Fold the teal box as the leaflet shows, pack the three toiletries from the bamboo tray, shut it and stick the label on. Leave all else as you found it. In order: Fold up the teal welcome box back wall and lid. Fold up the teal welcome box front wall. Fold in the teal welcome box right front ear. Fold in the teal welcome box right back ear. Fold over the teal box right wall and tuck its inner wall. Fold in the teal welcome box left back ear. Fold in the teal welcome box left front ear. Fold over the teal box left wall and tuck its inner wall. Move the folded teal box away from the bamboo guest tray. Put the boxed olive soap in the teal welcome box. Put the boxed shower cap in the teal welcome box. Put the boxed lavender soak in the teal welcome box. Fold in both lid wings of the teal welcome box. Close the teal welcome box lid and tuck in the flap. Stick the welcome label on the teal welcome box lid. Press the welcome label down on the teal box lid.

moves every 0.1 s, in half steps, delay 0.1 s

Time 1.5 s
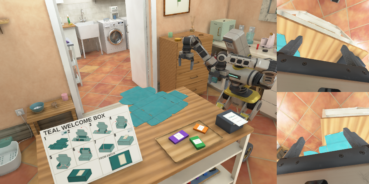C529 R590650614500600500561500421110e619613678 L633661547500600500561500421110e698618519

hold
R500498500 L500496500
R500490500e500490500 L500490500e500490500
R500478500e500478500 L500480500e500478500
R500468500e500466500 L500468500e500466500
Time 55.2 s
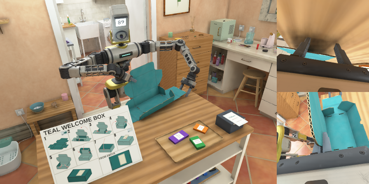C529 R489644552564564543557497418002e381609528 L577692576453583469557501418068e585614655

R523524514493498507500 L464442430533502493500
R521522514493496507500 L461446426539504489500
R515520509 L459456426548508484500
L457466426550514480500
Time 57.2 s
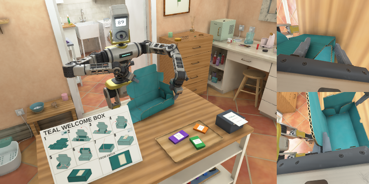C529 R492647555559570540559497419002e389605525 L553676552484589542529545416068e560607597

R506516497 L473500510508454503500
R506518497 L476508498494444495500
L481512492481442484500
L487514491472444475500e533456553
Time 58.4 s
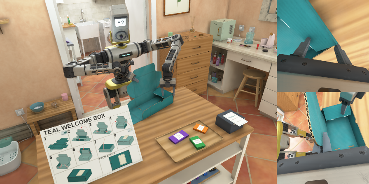C529 R492646556557570543563497422003e389606524 L547678554505600498599495489069e571594614

hold
hold
R511518487498510500500 L497516530510466505468
R516518483498508500500 L492522549515438509500
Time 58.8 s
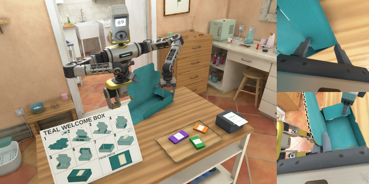C529 R492646556555570544564498424004e390606524 L547678555504600500600496508069e572594616

R518518480498508500500 L484530561521426514500
R516522481496508498500 L471532556524430520500
R516522481494508495500 L463540557536436527500e514548503
R518520482494508495500 L457552556545444534500e511564493
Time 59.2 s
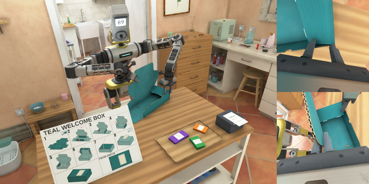C529 R493646555552570548568500427008e393607523 L546679565491599514586500551041e575597619

R522520482494508495500 L454568560555460541500
R502502496500500500500 L502502496500500500500
L507502491491504491510
L504504496496496496500
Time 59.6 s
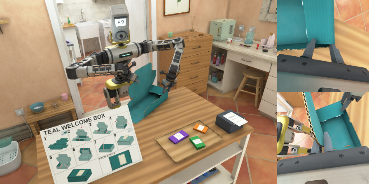C529 R492646554546570554573504432005e394607523 L545678566483597519583504555040e576601618

L495510510506492501494
hold
hold
L495504506504498500500
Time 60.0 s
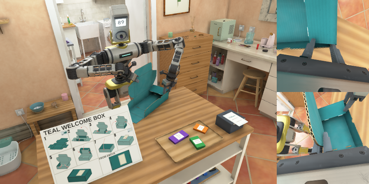C529 R492646555546570554574504432005e394608523 L545679566481596520581503558042e576600619

R507502485493516493500 L494502495504502500509
R503502484491520491500 L496502478504508500500
R500502482489522491500 L497502466502514500500
R498502480489522491500 L497502462502516500500e476502458
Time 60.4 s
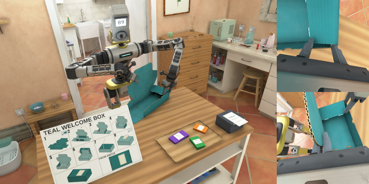C529 R491646555549570552572502430004e393608523 L545679563482596522584503554051e575601617

R498500478489524491500 L497504462502516500500
R498500478489526491500 L496502459504514500500
R500500476489526493500 L495504461504516500500
R502500476491526493500 L493504461502516500500
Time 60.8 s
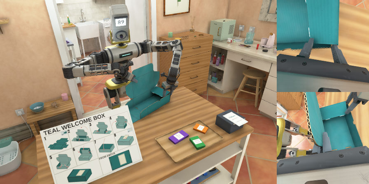C529 R490646554555570545565498424003e388607525 L545679554485596524590503544052e569602608

R504500474490528495500 L493504461502516500500
R504500474492528495500 L494502459502516500500
R504504476492524495500 L495502469502512500500
R506510480 L495502486
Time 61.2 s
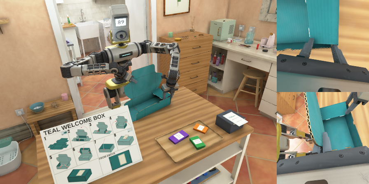C529 R489646552561570538555497417003e384607526 L544679545488596526595503532052e562605599

R506514482 L496504500
hold
hold
L502504500496518500500
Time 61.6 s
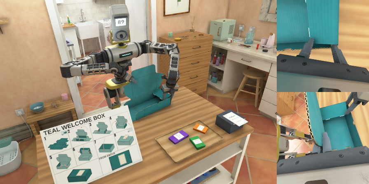C529 R489646551561570537554497416003e384606527 L544679544489596526595503531052e561606598

L506504501488538497500
L510504505484548499500e518484522
R503514484492510497500 L509506507482552502500e524486526
L511508509483556507500e527492533
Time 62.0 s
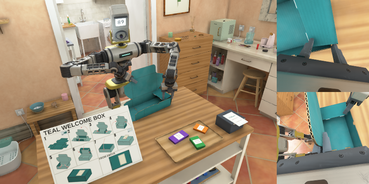C529 R489646551562570535553496415003e384606527 L545679544495599516600505499052e564603601

L507508513483556509500
L507508517485556509500
L508510519487554509500
L509512515493536505500
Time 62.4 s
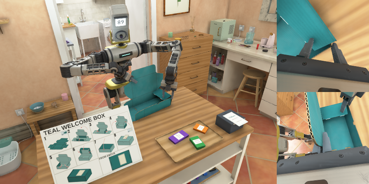C529 R489646551562570536553496415003e384606527 L545678545492600506593509463052e569603607

hold
hold
hold
L517516514499476484526
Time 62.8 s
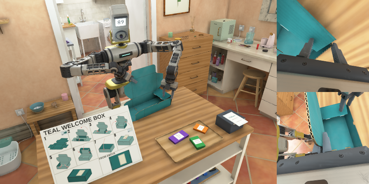C529 R489646551562570536553496415003e384606527 L545678546490599504588510454052e571604610

L522516520494450473500e503470512
L519518530498434478500
L503516536505428490500
L494520542510424499500
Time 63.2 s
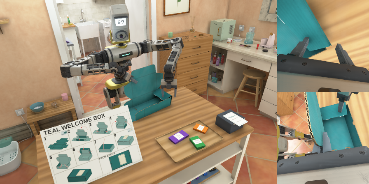C529 R489646551562570536553496416003e384606527 L548678550502600500600498497077e572599613

L490522541512430503500
L491520529510456503500
L494518518508484501500e498500498
Le496496496
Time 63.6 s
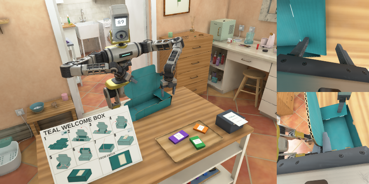C529 R489646551562570536554496416003e384607527 L546678554499600504595500531078e573599615

hold
hold
L479522514514488503493
L460530522524474506500
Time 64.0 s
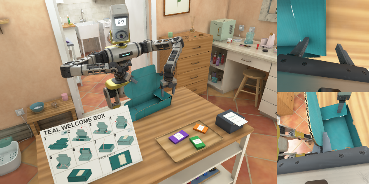C529 R489646551562570536554496416003e384607527 L545679555497600506594501534070e572598614

L458542540537466513493
L465552555550468523500
L472566570564480530493
L473576576567494532500
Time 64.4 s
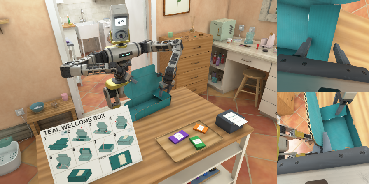C529 R489646552561570537555497416003e384606527 L539680559480595524584504555056e571602610

R504502496500500500500 L502502496500500500500
L507504489485502487500
hold
hold
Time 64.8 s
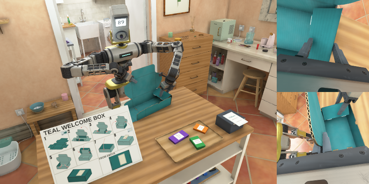C529 R489646553559570540557498418002e384607526 L538680559473593526582507557056e572606611

hold
R503508488494506497500 L502502502506500497500
R505512484492506499500 L500502502
L496504500
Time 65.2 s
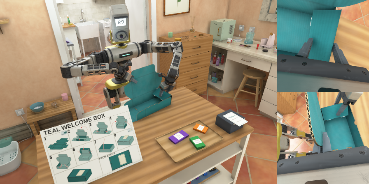C529 R489646552560570539557497418002e384607526 L538680559475592529582504557056e571606609

R503514486 L492506495
L491504493
R501514490 L491502493
hold
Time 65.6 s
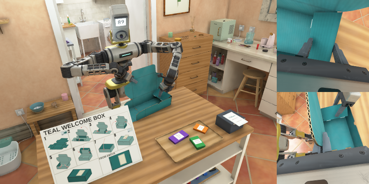C529 R490646552561570538556497417002e384607526 L537680559475592530582504557056e570606608

hold
hold
L508506505504502500480
L513512509508504503500e498502498
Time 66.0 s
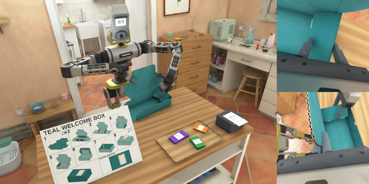C529 R490646552561570538556497417002e384607526 L537680559476592531583503556038e569607607

L505520511510502503500
L499526512512502499500
L499524512510502499500
hold
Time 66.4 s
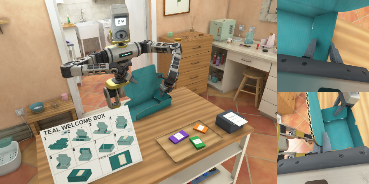C529 R490646552561570538556496417002e384606526 L537682560475590535583502555037e568607605

hold
hold
hold
hold
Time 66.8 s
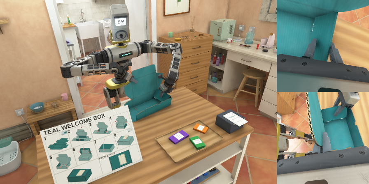C529 R490646552561570538556496417002e384607526 L537682560474590535583502556037e568608605

hold
L501514508
L499516510506500499500
L499520514510500499500
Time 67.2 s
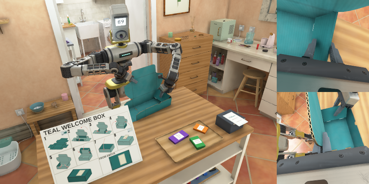C529 R490646552561570538556496417002e384607526 L537683560474590536583502556037e568608605

L499522516512502501500
L498522518512502501500
L498522518512502501500
L498524518
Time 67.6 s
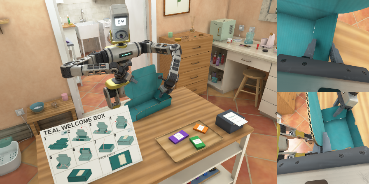C529 R490646552561570538556496417002e384606526 L536684561472587540583501556037e567610604

L498526520510502499500
L498526522510502499500
L498526524510502499500
L498526524510502501500
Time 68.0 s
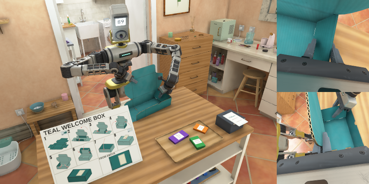C529 R490646552560570538556496418002e385607526 L535685563471586542583501556038e567611604

L500526524510502501500
L500526524512502499500
L500528526
L500528524510502499500
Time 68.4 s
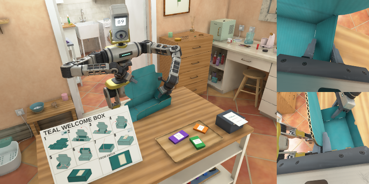C529 R490646552560570539557497418002e385607526 L534687564469584544583501556038e568613604

L502526524
L504522520
hold
hold
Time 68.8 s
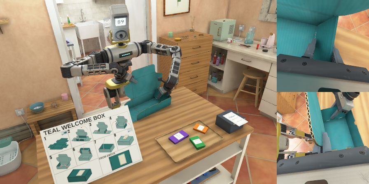C529 R489646552560570539557497418002e385607526 L534687565468583545582502557037e568613605

hold
hold
hold
hold
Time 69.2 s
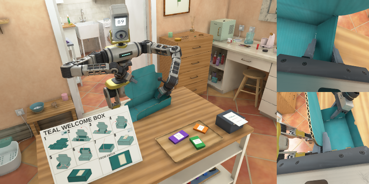C529 R489646552560570539557497418002e385607526 L534688565468584545583501556037e568613605

hold
L505516514508502499500
hold
L503516514
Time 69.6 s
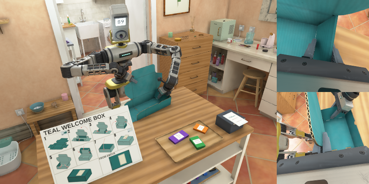C529 R489646552560570539557496418002e385607526 L534688566470584546583500556037e567613604

hold
hold
hold
hold
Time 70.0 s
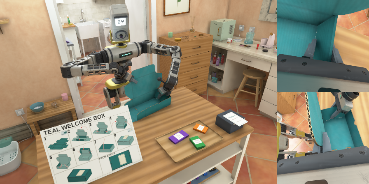C529 R490646552560570539557497418002e385607526 L534688566470584546583499555036e567613604

hold
hold
hold
L505512516506498503493
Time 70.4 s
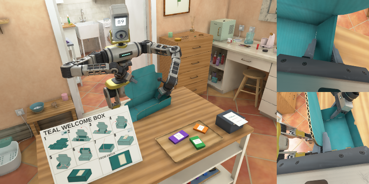C529 R490646552560570539557497418002e385607526 L534688566471584546584499555036e567613604

L506508521506496503500
L508506521506496503493
L512504519508496501500
L511504517508496501493
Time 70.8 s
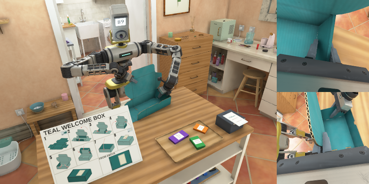C529 R489646552559570540558497419002e385607526 L534688567469584545583500556028e569613606

L509504513508498501500
L509506511508500501493
L509506511508500499500
hold
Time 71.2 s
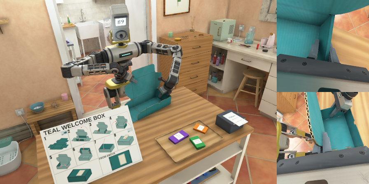C529 R490646552559570540558497419002e385607526 L535688568468584544582501557022e570613607

L507506511508500499493
L507502509
L505498507508498499500
L505496507508496499493
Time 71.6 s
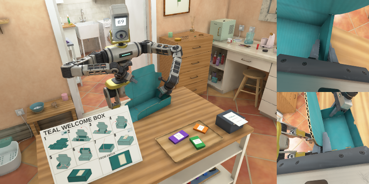C529 R490646552559570540558497419002e385607526 L535688568468583545581500558019e570613607

hold
hold
L504498504506500501494
hold
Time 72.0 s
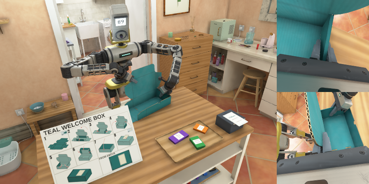C529 R489646552560569540558497419002e385607526 L536688568468583545581500559011e570613608

L502498504506500501496
L500496502
hold
R503514488494508501500 L498496502504500502497
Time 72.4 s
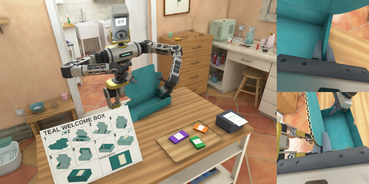C529 R489646552560569540558497419002e384607526 L536687568468583545581499559009e570613607

hold
hold
L498504502
L500512502
L500520502
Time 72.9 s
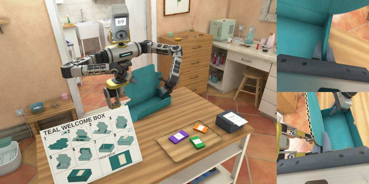C529 R490646552560570540558497419002e385607526 L536688568468583545581499559009e570613607

L500524502506500501500e493512491
L502532502e491512489
L502540502
L504542502
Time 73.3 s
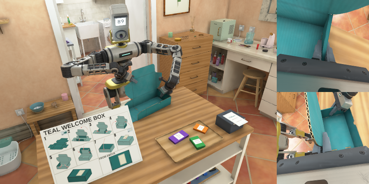C529 R490646552560570539558496419002e385607526 L536688568468583545581499559009e569613607

hold
hold
L503504494502500500500
hold
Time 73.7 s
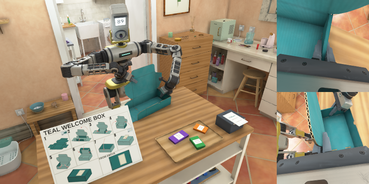C529 R490646553560570539558495419002e385607526 L536688568468583545581499559009e569613607

hold
hold
hold
L500500498500500500500
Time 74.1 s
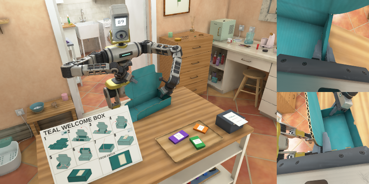C529 R490646552560570539557496418002e385607526 L536688567468583545581499558009e569613606

hold
hold
L500502500
L500500498500500500500
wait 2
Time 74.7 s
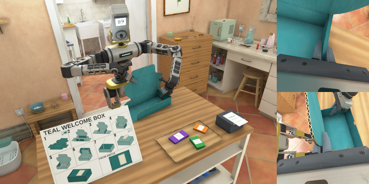C529 R490646552560570539557496418002e385607526 L537688567469584545582499558009e569613606

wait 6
L499530506504498502504
L501556512506496503500
L501566514506496503495
L503564516512498505497
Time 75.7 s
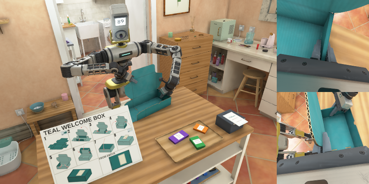C529 R489646552560570538557495418002e385606526 L537690566469585542581500559012e569614606

L498562518515498507497
R507504493502500500500 L504502496502500502497
hold
hold
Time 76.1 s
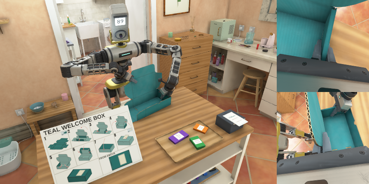C529 R490646552560570539557497418002e385607526 L538690565473588538582500558010e570613608

hold
hold
hold
hold
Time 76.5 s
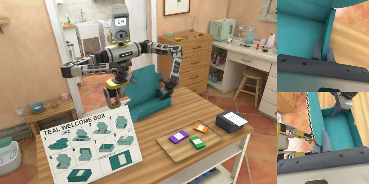C529 R490646552560570539557496418002e385607526 L538690565472587540582500558009e570613607

hold
hold
R485484487500502500512 L498504504508498505497
R464462473
R436434454498502498500 L504506504506498503504
